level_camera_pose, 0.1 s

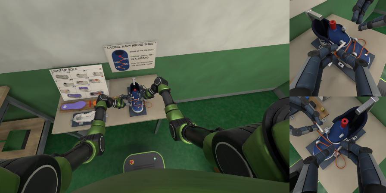R -26 852 498, -47 81 34, 46 -10 88, 13, tips 0 -16 146, 12 14 146, -12 14 147. L -130 878 482, 53 56 63, 70 13 -70, 0, tips 0 5 144, 12 -7 147, -12 -2 145. Base. Head -8 60. Camera 1003, 0 87 50, 100 0 0
R493713374453581534546490588013t500500500i500500500m500500500 L468720370553556563570513430000t500500500i500500500m500500500 B500500500 E500500

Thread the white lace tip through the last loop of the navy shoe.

R489715374455586524544498590014m500499499 L465723373552557563571512430000t500490495i500511495m500505497
